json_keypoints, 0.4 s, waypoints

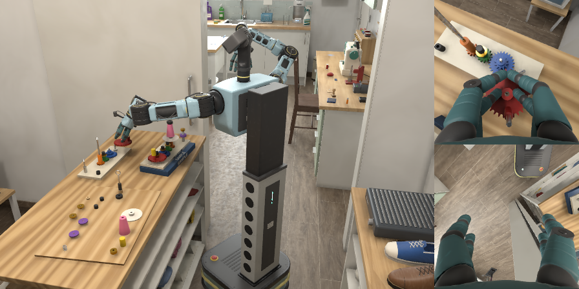R 392 -330 397, 0 0 -100, 0 100 0, 112, tips 19 -66 131, 19 66 131, -19 66 131, -19 -66 131. L 565 409 113, 27 46 -85, 86 -51 0, 0, tips 19 7 130, 19 -6 131, -19 -15 131, -19 18 131. Base. Camera -1185 1294 979, 67 -61 -43, -67 -74 -1
{"right": {"points": [392.2, -330.0, 516.5, 392.0, -395.9, 396.6, 392.0, -264.2, 396.5], "thumb": [18.6, -65.9, 131.1], "index": [18.6, 65.7, 131.2], "middle": [-18.6, 65.7, 131.2], "ring": [-18.6, -65.7, 131.2]}, "left": {"points": [532.6, 354.6, 215.1, 573.5, 404.3, 113.2, 556.2, 414.5, 113.2], "thumb": [18.6, 7.1, 130.4], "index": [18.6, -6.0, 130.5], "middle": [-18.6, -15.4, 131.0], "ring": [-18.6, 18.3, 130.9]}, "base": [0.0, 0.0, 0.000]}

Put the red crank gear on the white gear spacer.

{"right": {"points": [392.6, -329.1, 516.6, 392.3, -395.1, 396.7, 392.3, -263.4, 396.5]}, "left": {"points": [573.3, 363.4, 211.1, 608.3, 417.4, 109.4, 590.0, 425.4, 109.3], "thumb": [18.6, 5.1, 129.4], "index": [18.6, -2.4, 128.6], "middle": [-18.6, -9.3, 128.9], "ring": [-18.6, 12.8, 129.2]}}
